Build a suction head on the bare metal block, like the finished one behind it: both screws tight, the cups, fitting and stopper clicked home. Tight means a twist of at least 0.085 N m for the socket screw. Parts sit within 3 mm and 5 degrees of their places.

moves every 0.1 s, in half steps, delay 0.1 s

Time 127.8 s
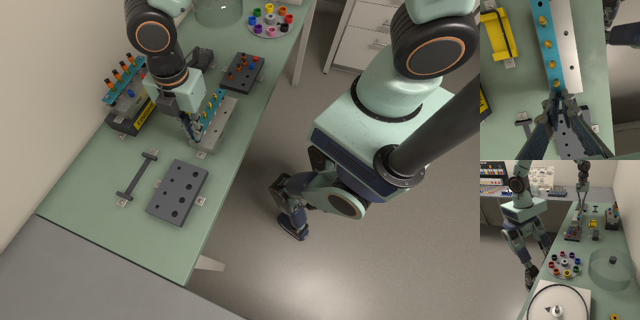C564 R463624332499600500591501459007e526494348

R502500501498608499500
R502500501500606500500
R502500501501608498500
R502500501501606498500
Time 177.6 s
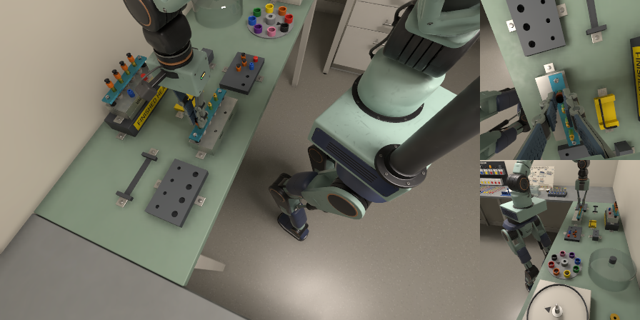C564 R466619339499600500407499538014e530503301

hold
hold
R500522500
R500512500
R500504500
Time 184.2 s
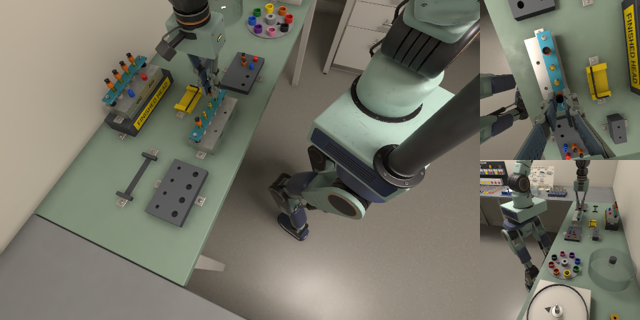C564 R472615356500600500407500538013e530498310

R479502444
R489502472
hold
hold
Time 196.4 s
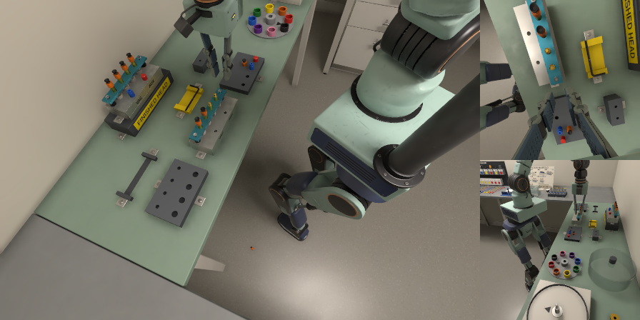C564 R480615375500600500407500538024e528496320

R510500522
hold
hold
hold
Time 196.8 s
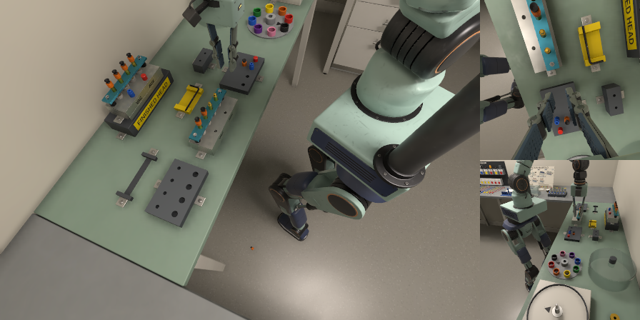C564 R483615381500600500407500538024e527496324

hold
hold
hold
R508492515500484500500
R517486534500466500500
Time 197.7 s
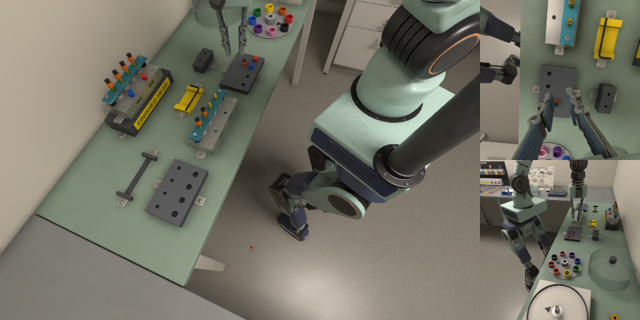C564 R490613394500600500400500494024e530493333

R527532552500450500500
R514552531500470500500
R505558512502486499500
R501550502
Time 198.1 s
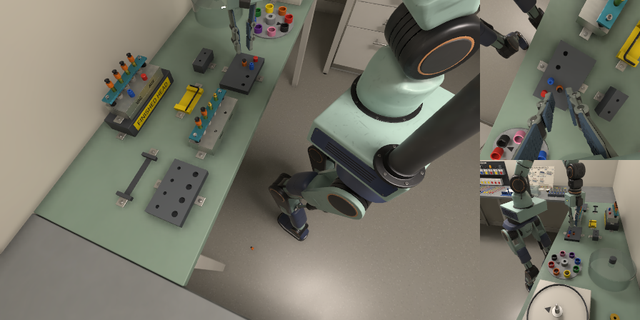C564 R495622404500600499407500462024e526494344

R501528498
hold
R500500500499500502500
hold
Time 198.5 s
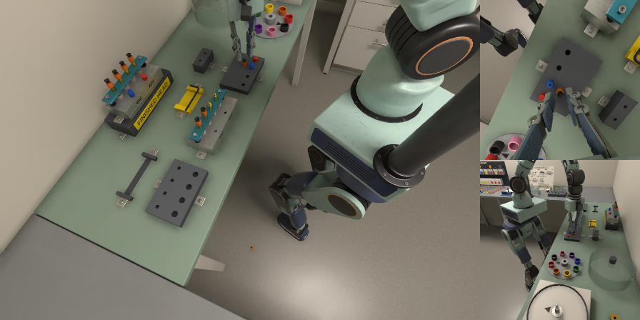C564 R495627404500600500408500461024e522497345

hold
R498516501
R497532503
R499536504
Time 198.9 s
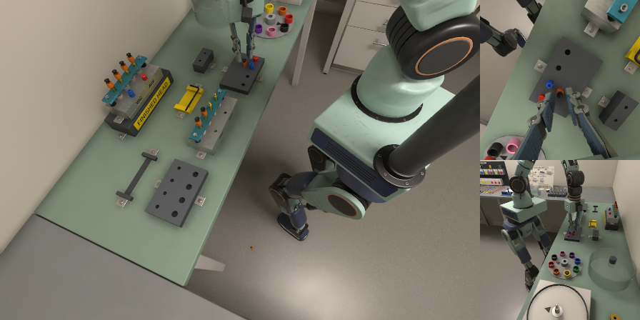C564 R495629404500600500408500461024e522497346

R500528500
R500514500
hold
R500500500
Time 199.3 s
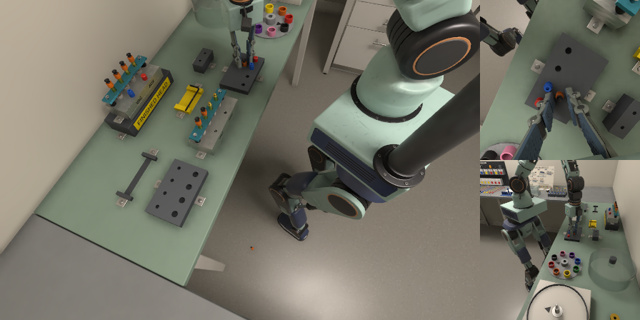C564 R494634404500600500408500461024e518500349

R500500500500500500476
hold
hold
hold
hold
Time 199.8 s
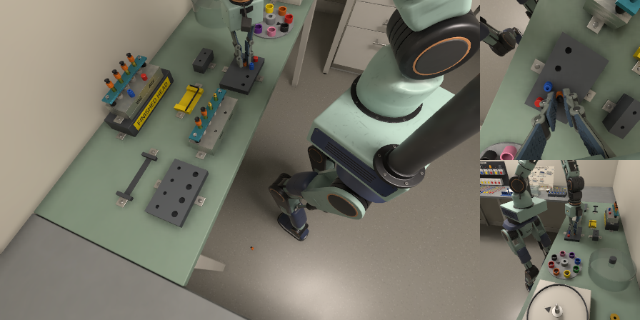C564 R494634404500600500408500461014e518500349

hold
hold
hold
R500470500
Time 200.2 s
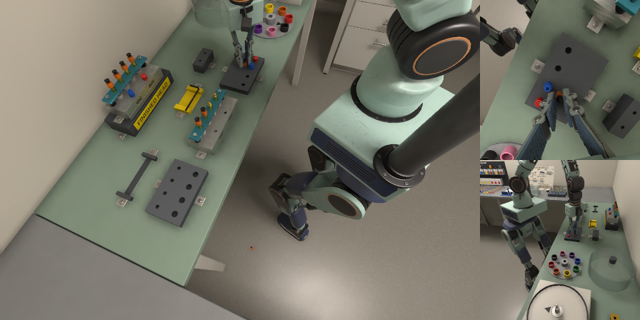C564 R494634404500600500408500461013e518500349

R501438498e531474474
R500420494500502500500
R494422486501506498500
R483444464499516498500
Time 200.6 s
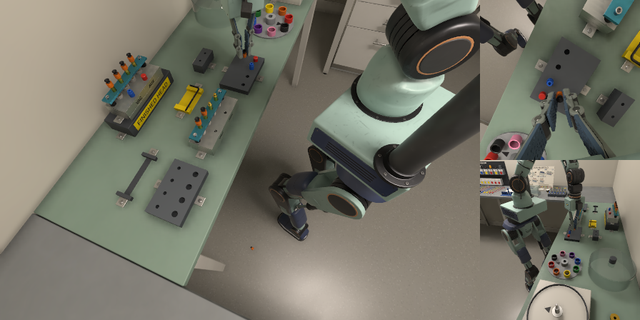C564 R494623404499600500408499462013e524495344

R474468440499526498500
R468488426500534500500
R464498417500536500500
R463502412500538500500e504506445
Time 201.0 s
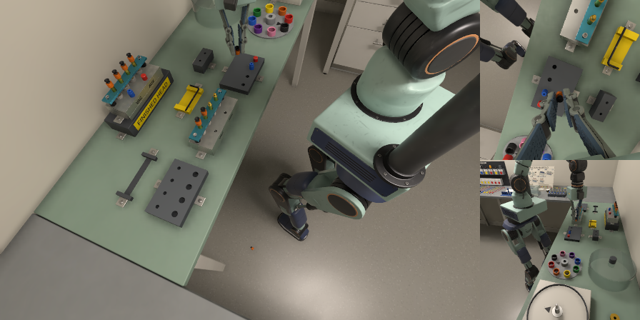C564 R489615393500600500402500479013e530492336

R461502413498538499500e500510442
R463500414498538499500e501512446
R462500416498538501500e503512447
R462502416499538502500e503512447
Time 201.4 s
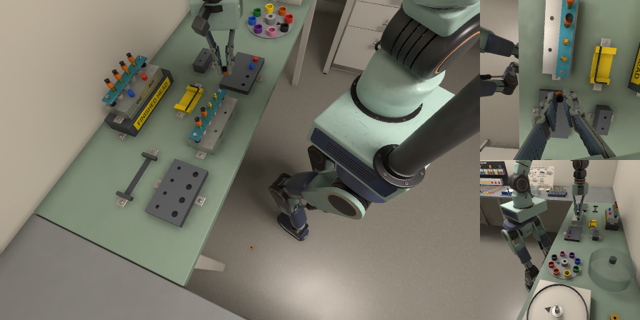C564 R481615374501600500400501507013e531494323

R464502417500536500500e501516448
R471500429500530500500e500514456
R478500448498522499500e501512469
R489500474498514501500
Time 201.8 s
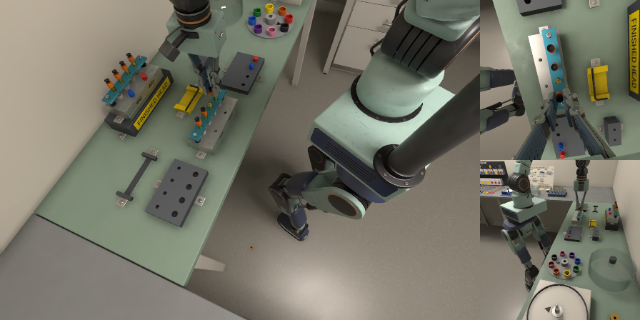C564 R473615357500600501405500532013e532497312

R496500493
hold
hold
hold
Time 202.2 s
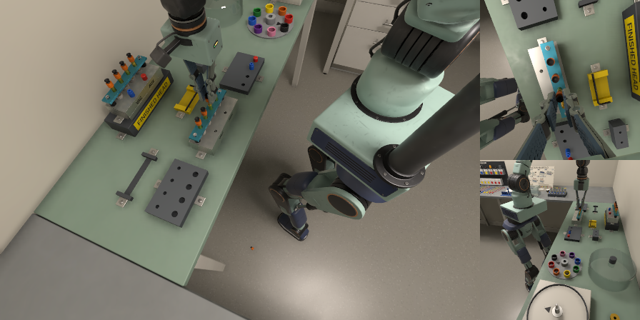C564 R472615354500600500408500538013e532497310

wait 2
R500508500
R499518502
R499526502
R502530501
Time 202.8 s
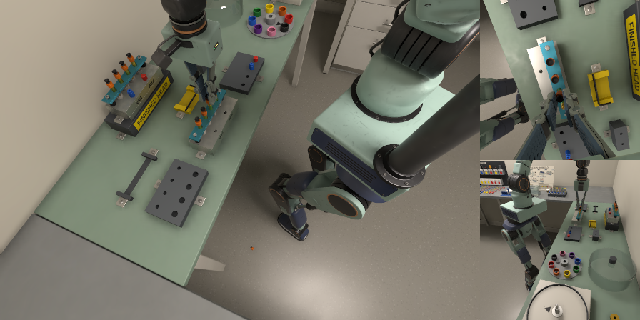C564 R472617354500600500408500538013e531498310

R500524500
hold
hold
R500522500
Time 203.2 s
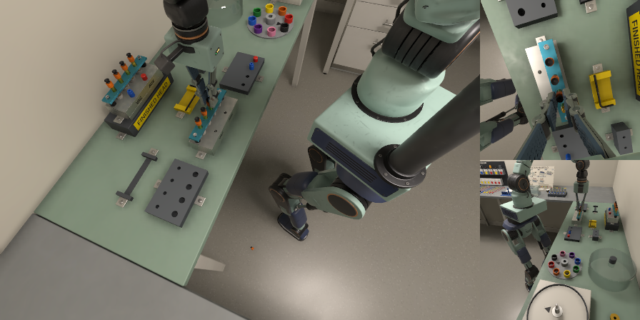C564 R472619354500600500408500538013e529499310

R500530500
R500532500
hold
hold
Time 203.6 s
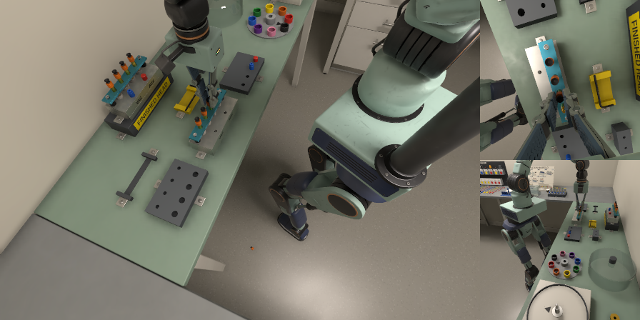C564 R472619354499600500408499538013e529499310

hold
R500520500
R500512500
R500504500
R500496500
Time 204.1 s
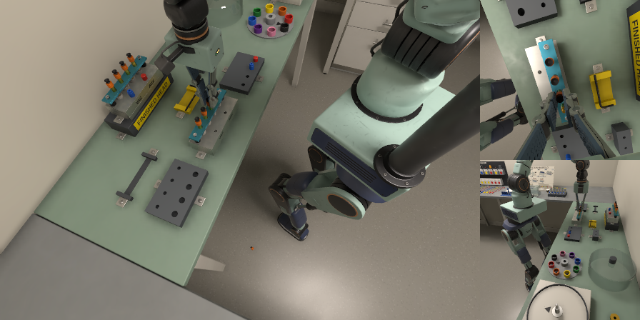C564 R472619354500600500408500538013e529499310

hold
hold
R500496500500500500510
hold
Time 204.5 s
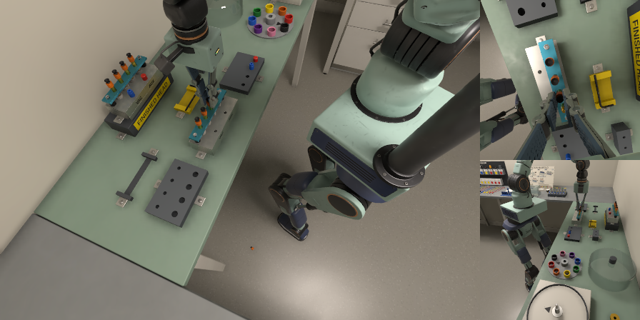C564 R472619354500600500408500538014e530499310

hold
hold
R500498500
R500480500
R504464499500496500500
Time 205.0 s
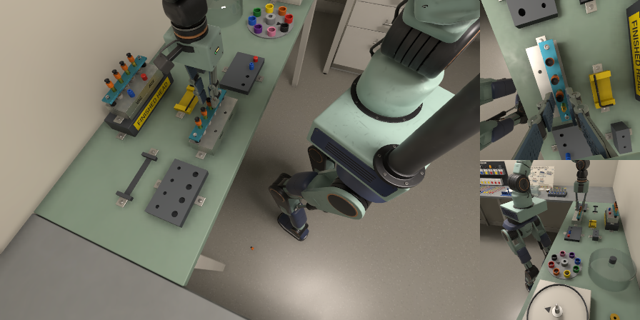C564 R472618354500600500408500538023e530498310

R521462492496476501500
R540474485489452501500e549462539
R563492477483428501500e552458557
R578510469479408500500e545464565
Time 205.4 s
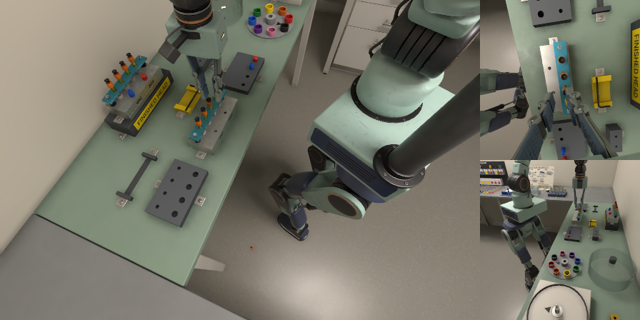C564 R476611352499600496402500521023e538492315

R585526465478400496500e522480552
R587540467479398492500e493496529
R589548466481396486500e473508507
R585546466484400485500e465514492
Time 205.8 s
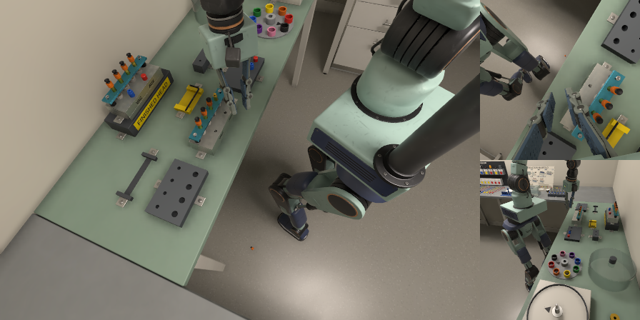C564 R494617345510598483413500451023e544487326

R571540473488416484500e469516485
R553530482491440487500e477514485
R530516490496468493500e486508490
R509504496499490498500e495502494
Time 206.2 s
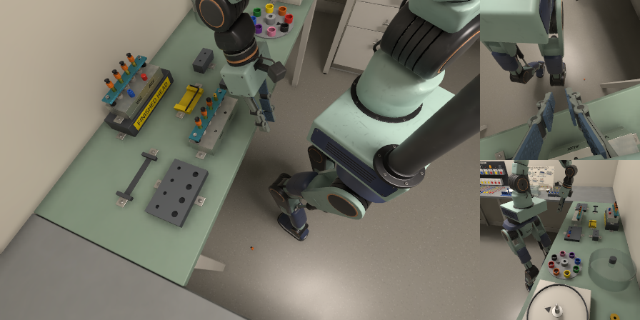C564 R510625339530594486458500409023e538490324

hold
R498500501500500500500
hold
R500500500
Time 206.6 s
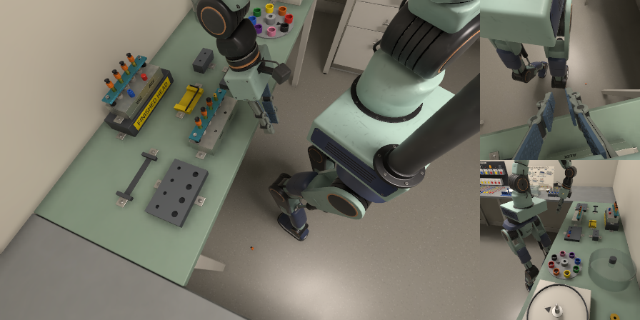C564 R511626338532594487462500407023e537491323

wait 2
Re501498511
Re501494525
Re503492534
Re504492535
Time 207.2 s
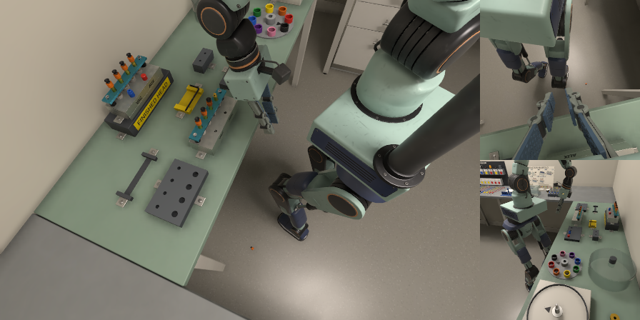C564 R511626338532594487462500407023e537490326

Re503494534
Re503494532
Re504496530
Re504496530
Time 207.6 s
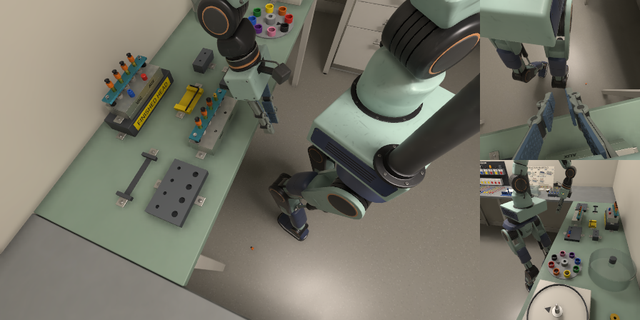C564 R511626338532594487462500407023e538488333

Re502496530
Re502498528
R500500487499494502500
R498500470501484504500
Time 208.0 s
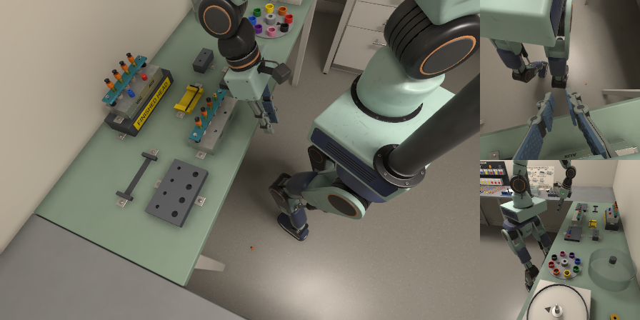C564 R511626338532594487462500407023e539488339

R500502450502476507500
R500502437502468509500
R499500431502464509500
R500500429502464509500
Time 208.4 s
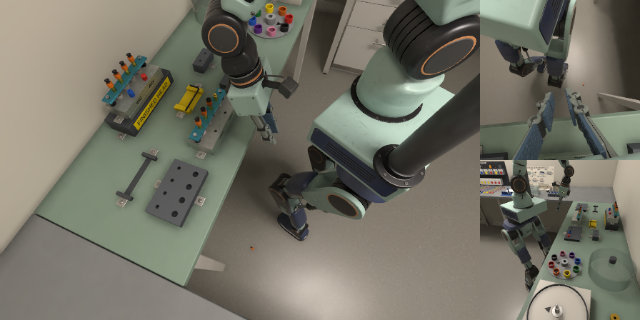C564 R511626329529595494479500402023e541487336

R500502429499464510500e507498483
R500502429499466510500e502500492
R499502431499466510500e497502495
R500502429497464510500e496502491
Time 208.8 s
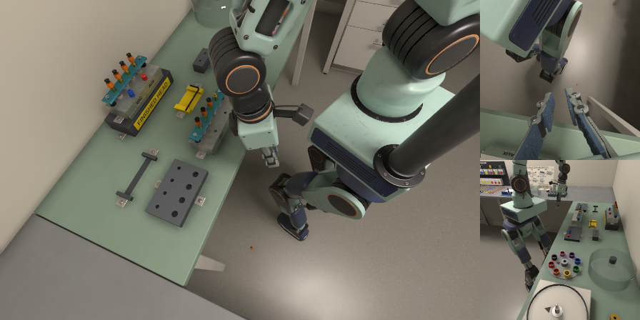C564 R511626314523597502506501400023e543487332

R501504432495464509500e496502486
R503506434495464509500
R506510437495464509500
R507516440495464511500
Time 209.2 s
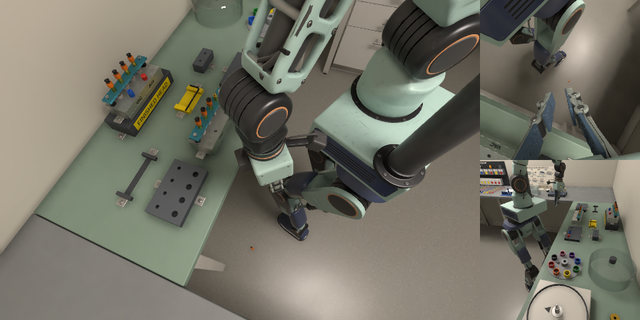C564 R511627299515599506532500405023e541488329

R512520445493464508500
R515524448493466508500
R518528451493466508500
R522530454493464508500
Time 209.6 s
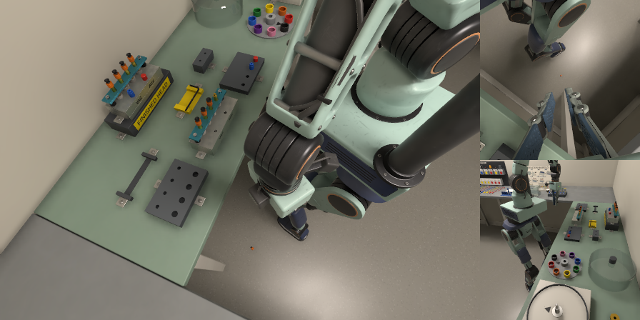C564 R513631287506600505557500418023e540489323

R521532458491464508500
R521534456490464507500
R521534456490466507500
R521532456492466506500
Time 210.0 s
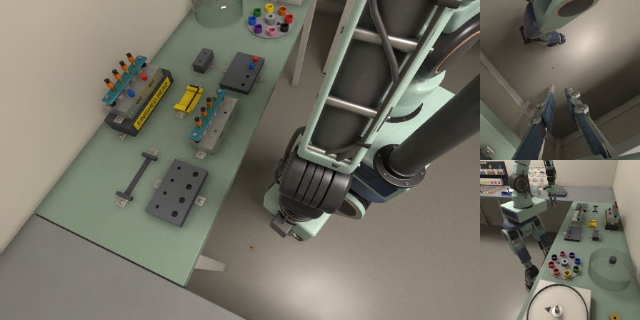C564 R517639277500600500577500436023e538492316

R521536458490464505500
R519540458488464505500
R519548464488464505500
R518556466491466504500
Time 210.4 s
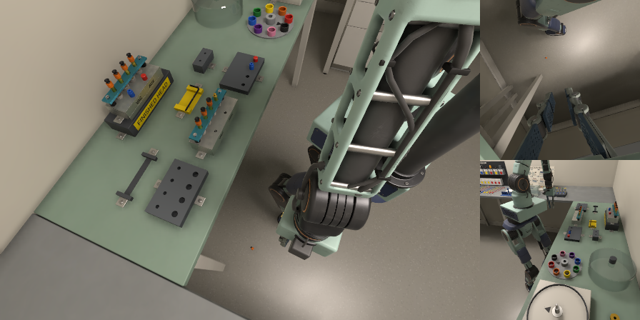C564 R522646268497600492591500459023e536497308

R517566472491466504500
R512574474489464503500
R512586481487464502500
R510596486487464500500
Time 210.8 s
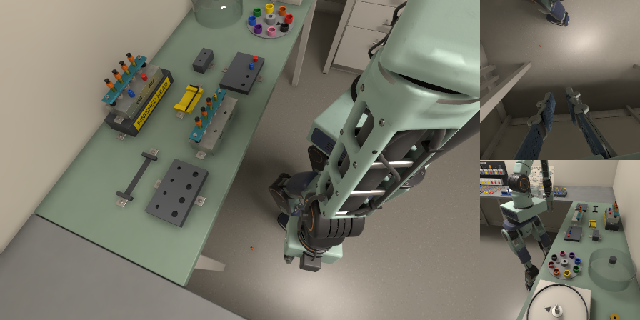C564 R525661261498599484599500484023e534506293

R508600488489466501500e483596424
R505604489489466501500e471606435
R505606491487466500500e468612447
R507606492488468499500e469614457
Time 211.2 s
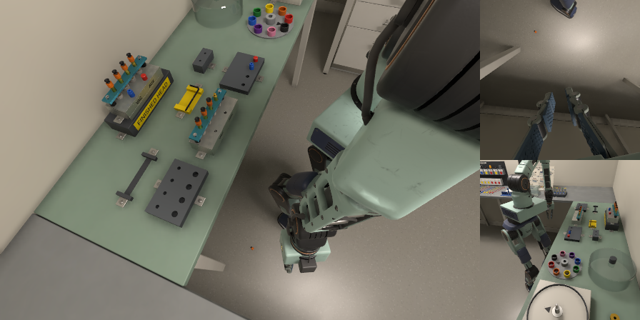C564 R527682258503597476599500511023e530527276

R507604492490468497500e469614470
R507604492490466497500e470614481
R507604492488466497500e466616494
R507604492488466497500e470612502
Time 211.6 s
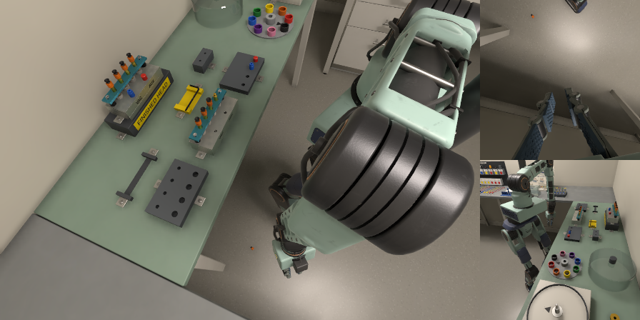C564 R529706256512595470593499536023e522552269

R505604491490468497500e472612509
R505604491491468495500
R504590493491470495500e486598519
R504572495493476496500
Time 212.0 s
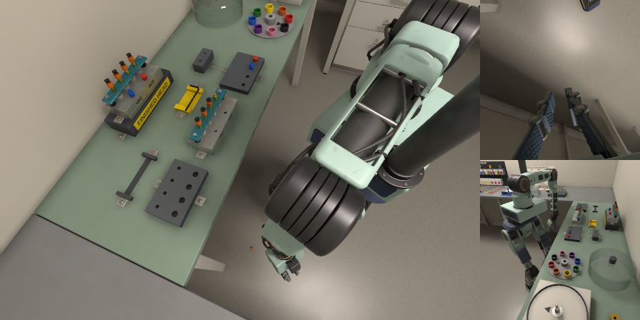C564 R530729254524591467581500558023e516577272

R503542497496486499500
R500518500
hold
hold
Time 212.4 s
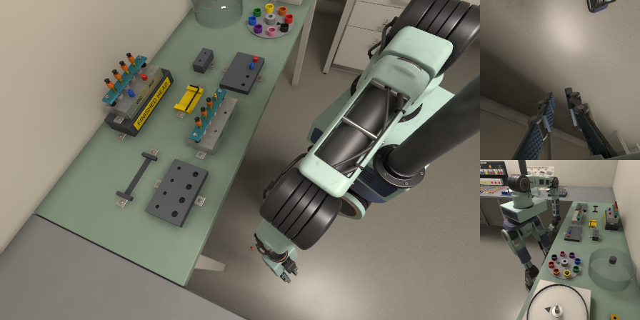C564 R531739254530590468573500568023e515589274

hold
R501502498
R501510498e501510498
R500518500
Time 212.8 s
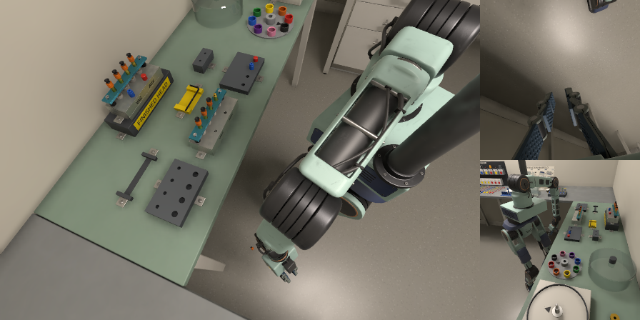C564 R531739254529590467574500568023e516589274

R499524502e500524500
R498530499e500530500
R502538501e500538500
R500542500e500542500
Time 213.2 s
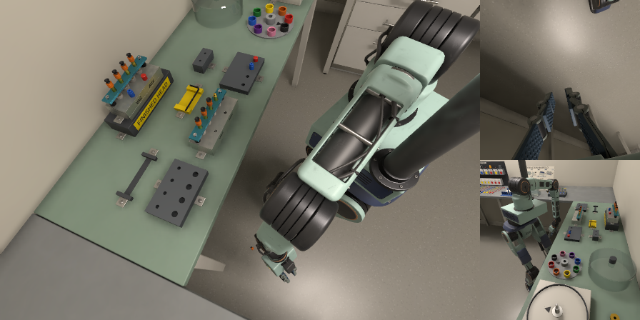C564 R531745254529590467574500568023e516594274

R500550500e499550502
R500552500e501552502
R500542500e502542501
R500532500e500532500
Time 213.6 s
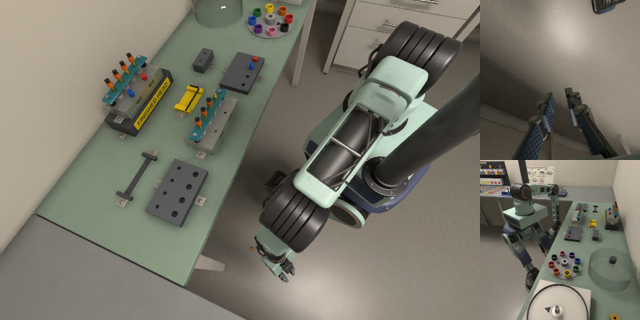C564 R531755254530590468574500568023e516605274

R500532500e498532499
R500538500e500538500
R500536500e500536500
R500534500e500534500
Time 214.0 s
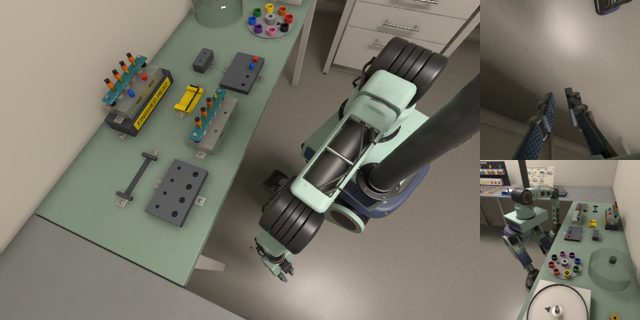C564 R531763254529590467574500568023e516612274

R498534499e500534500
R500534500e501534498
R500538500e501538498
R500542500e500542500
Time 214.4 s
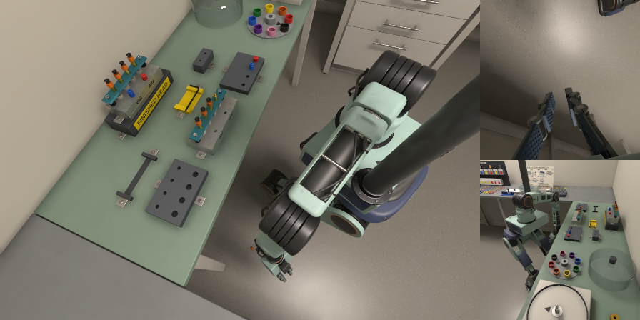C564 R531771254529590467574500568023e516620274

R500542500e499542502
R500536500e500536500
R500536500e500536500
R500538500e500538500
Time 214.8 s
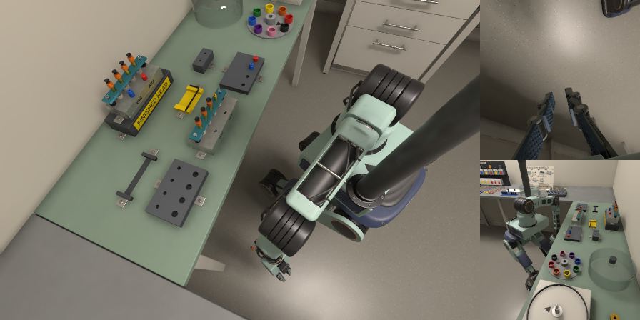C564 R531779254530590467574500568023e516629274

R500540500e500540500
R500538500e500538500
R500536500e500534500
R500536500e500536500
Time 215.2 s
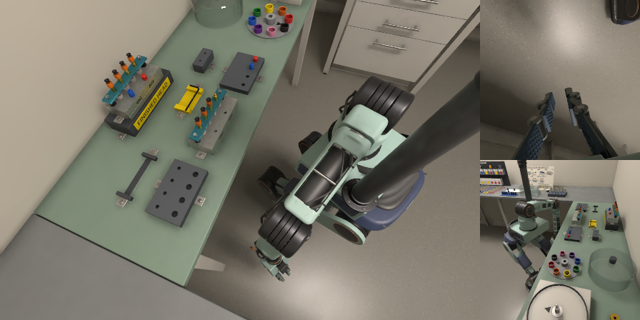C564 R531788254529590467574500568023e516637274

R500538500e500538500
R500538500e500538500
R500536500e500536500
R500534500e500534500
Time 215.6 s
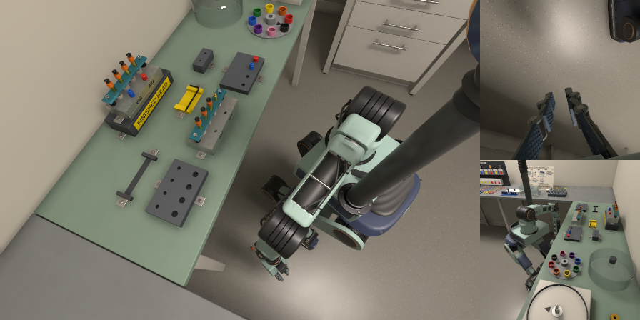C564 R531796254529590467574500568023e516645274

R500534500e500534500
R500536500e500536500
R500536500e500536500
R500534500e500534500
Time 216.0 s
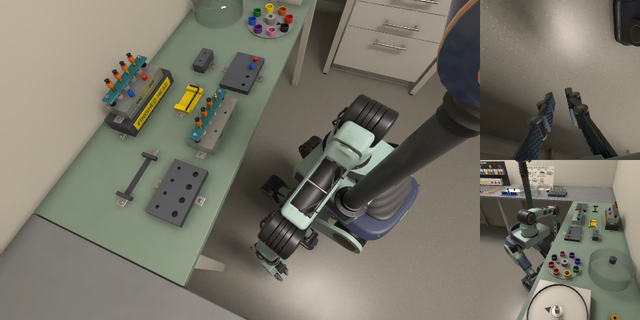C564 R531804254529590467574500568023e516653274

R500534500e500534500
R500534500e500534500
R500532500e500532500
R500530500e500530500
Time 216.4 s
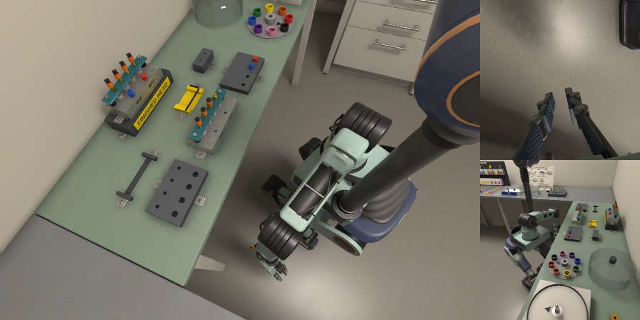C564 R531811254529590467574500568023e516660274

R500530500e500530500
R500532500e500532500
R500532500e501532498
R500534500e501534498
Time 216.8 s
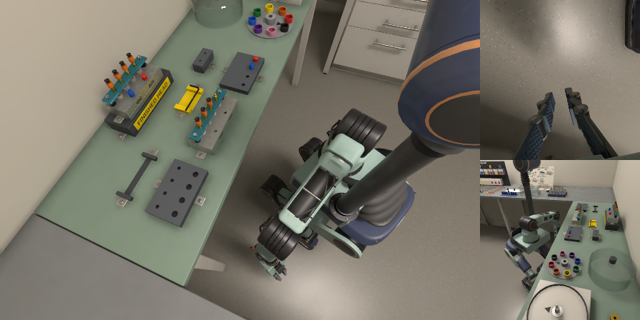C564 R531818254529590467574500568023e516667274

R500538500e500538500
R500538500e500538500
R500534500e498534499
R500528500e499528498
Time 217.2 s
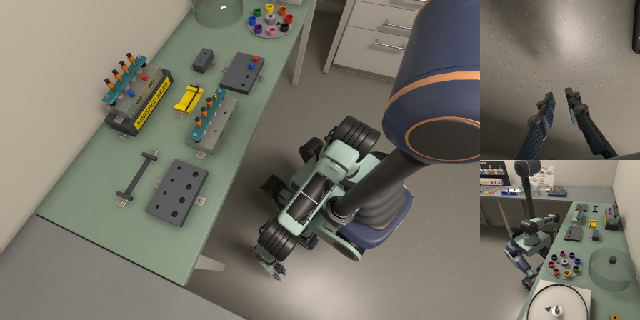C564 R531826254529590467574500568023e516675274

R500522500e499522498
R500516500
R498508499
hold
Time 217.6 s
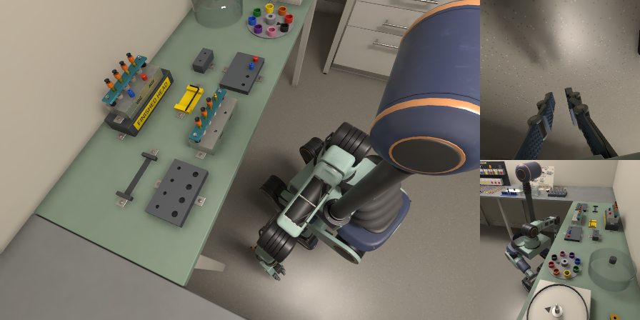C564 R531831254529590467574500568023e516680274

hold
hold
R480508519
R459516540
